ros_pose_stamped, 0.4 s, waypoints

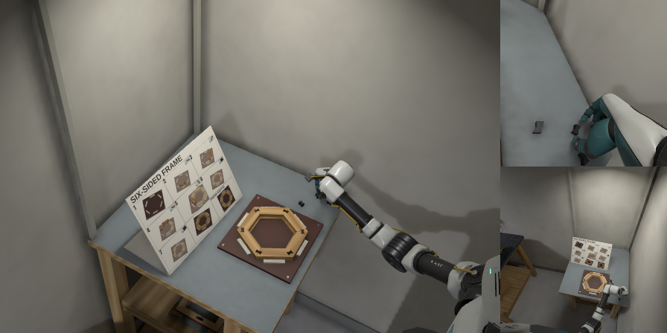R 564 -578 32, 0 0 -100, 58 -81 0, 19, tips 15 23 124, 15 70 126, 6 44 74, -10 40 66, -22 39 60. Base. Camera 318 718 1390, 27 -66 -70, -89 -44 7
pose: {position: {x: 0.5644, y: -0.5780, z: 0.0324}, orientation: {x: -0.952, y: -0.307, z: 0.002, w: 0.000}}
gripper: {position: 0.0186}
thumb: {thumb_x: 0.0155, thumb_y: 0.0233, thumb_z: 0.1243}
index: {index_x: 0.0149, index_y: 0.0702, index_z: 0.1258}
middle: {middle_x: 0.0062, middle_y: 0.0436, middle_z: 0.0743}
ring: {ring_x: -0.0096, ring_y: 0.0400, ring_z: 0.0656}
little: {little_x: -0.0216, little_y: 0.0393, little_z: 0.0598}
base: {forward: 0.0000, left: 0.0000, turn_left: 0.000}

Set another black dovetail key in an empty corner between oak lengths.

pose: {position: {x: 0.5647, y: -0.5783, z: 0.0196}, orientation: {x: -0.951, y: -0.308, z: -0.001, w: 0.000}}
gripper: {position: 0.0181}
thumb: {thumb_x: 0.0154, thumb_y: 0.0225, thumb_z: 0.1244}
index: {index_x: 0.0147, index_y: 0.0697, index_z: 0.1258}
middle: {middle_x: 0.0061, middle_y: 0.0432, middle_z: 0.0740}
ring: {ring_x: -0.0096, ring_y: 0.0400, ring_z: 0.0657}
little: {little_x: -0.0212, little_y: 0.0396, little_z: 0.0590}
base: {forward: -0.0003, left: -0.0002, turn_left: 0.000}
